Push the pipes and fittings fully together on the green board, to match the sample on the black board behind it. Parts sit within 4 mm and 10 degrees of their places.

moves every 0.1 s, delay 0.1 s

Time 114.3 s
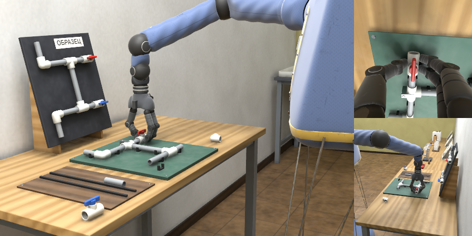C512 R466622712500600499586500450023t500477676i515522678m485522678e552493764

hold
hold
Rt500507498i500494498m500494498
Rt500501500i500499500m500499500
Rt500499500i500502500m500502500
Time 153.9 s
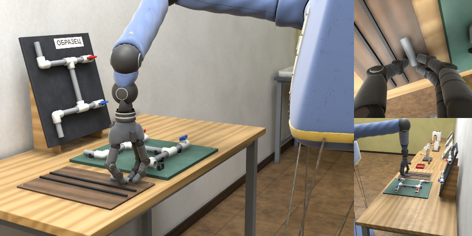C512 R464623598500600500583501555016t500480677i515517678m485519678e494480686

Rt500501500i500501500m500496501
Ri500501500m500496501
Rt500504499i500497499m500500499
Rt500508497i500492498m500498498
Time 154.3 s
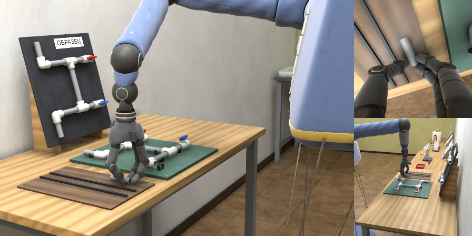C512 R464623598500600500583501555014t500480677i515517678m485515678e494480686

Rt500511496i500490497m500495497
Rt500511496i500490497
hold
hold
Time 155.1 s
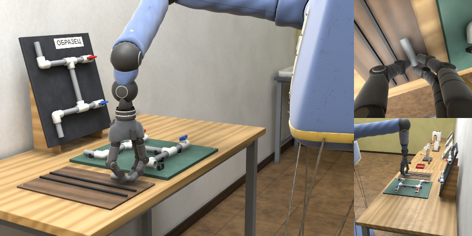C512 R464620599500600500583500555007t500484676i515517679m485510675e495477687

R525478516e511481522
R536482524500501500500
R542488527
R542494527501502499500
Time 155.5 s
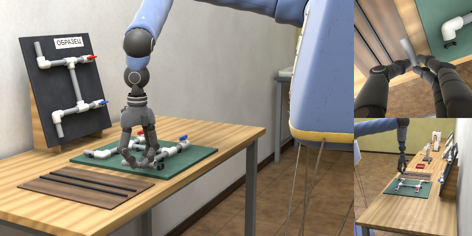C512 R477611607499600500584501555007t500484676i515517679m485509675e501469699

R539499525
R534503522500501499500
R528506518500501499500e509504521
R522508514
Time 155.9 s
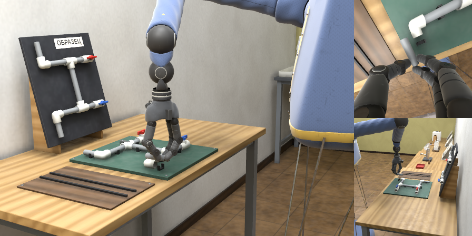C512 R493612618499600500585501553007t500484676i515517679m485509675e506470710

R514508508
R508507503
R504504501
hold
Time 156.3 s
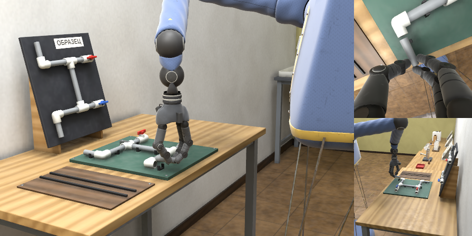C512 R499615621500600500585500553007t500484676i515517679m485509675e507472712

R501500499
Rt500508497i500486494
hold
hold
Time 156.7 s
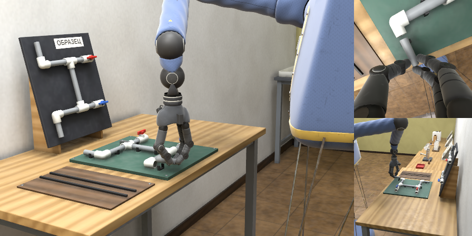C512 R499616621500600500585500553007t500484676i515517679m485509675e507472712

hold
R500500499
R498502500499499499500
R498503500499498498500
R498503500499498498500
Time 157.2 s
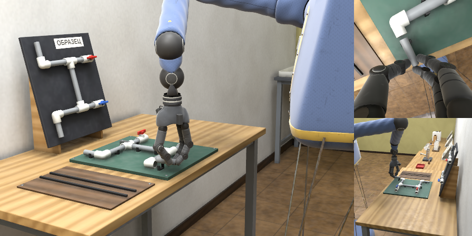C512 R498616621501600499584500553007t500484676i515517679m485509675e507474713

R498504500
R499504500
R500504499
R501504498
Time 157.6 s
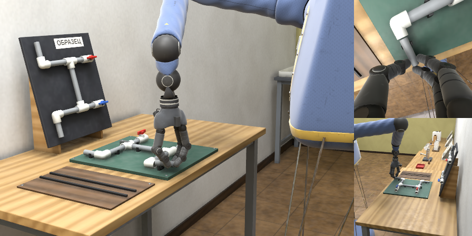C512 R497619622503600498584499555007t500484676i515517679m485509675e507476714

R501504499
R500502499
R498501500
R497500500
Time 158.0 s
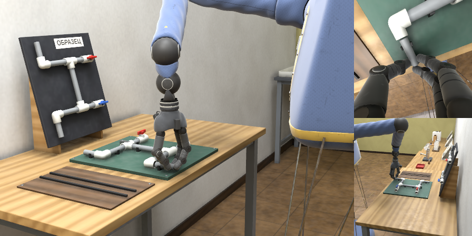C512 R497620622503600498584499555007t500484676i515517679m485509675e507477714

R496499501500501500500
R495498501
R496499501500501501500
R497499501
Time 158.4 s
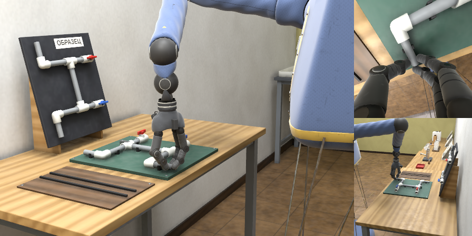C512 R495620623502600498584499554007t500484676i515517679m485509675e507477715

R497499501501501500500t500507498i500485494
R497499500
R499499499
hold
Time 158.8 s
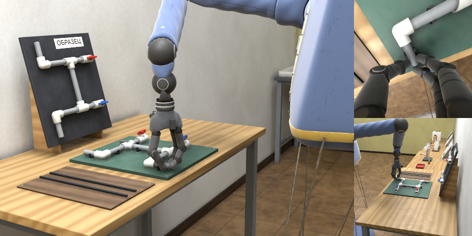C512 R493621624502600499585499553007t500483677i515517678m485509675e507477714

hold
hold
Rt500504499i500493498
Rt500501500i500500501
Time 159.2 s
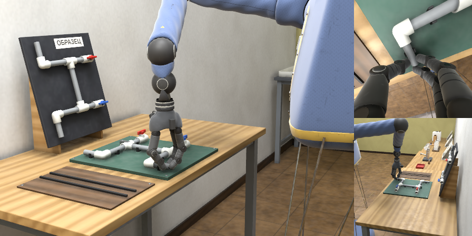C512 R493621624502600499585499553007t500483677i515516678m485509675e507477714

Rt500499500i500502500m500502500
Rt500497499i500503499m500503500
Rt500496499i500503499m500505500
Rt500492499i500507499m500510501
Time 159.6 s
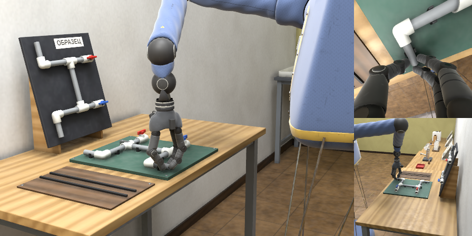C512 R493621624502600499585499553012t500481677i515519678m485511675e507477714

Rt500494500i500505500m500510502
Rm500509502
hold
Rm500503501
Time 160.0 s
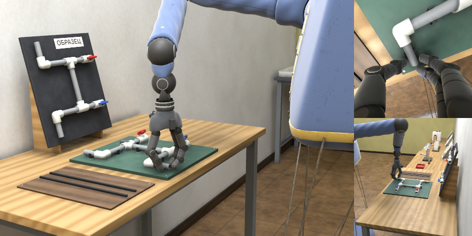C512 R493621624502600499585499553026t500474676i515524678m485521677e507477714

hold
hold
R500487500m500501500e504489503
R500473501e508480505
R498462505e514472512
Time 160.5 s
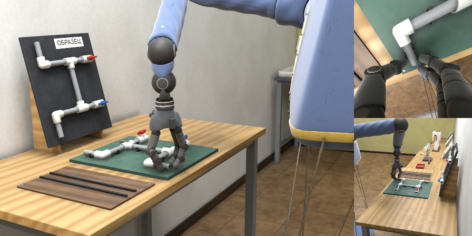C512 R493617624502600499585499553027t500474676i515524678m485523678e509472715

R495458511t500496500i500504500m500505500
R491458519t500489500i500511500m500512500
R489462525
R486468529
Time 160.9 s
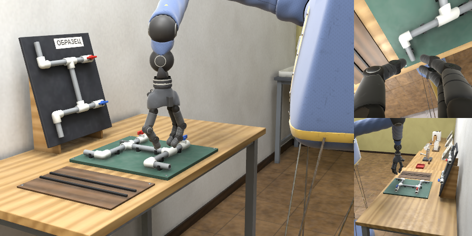C512 R490599631502600499585499553041t500467677i515530678m485531678e518459724

R485474531e524483522
R487481527
R490487520
R493492512
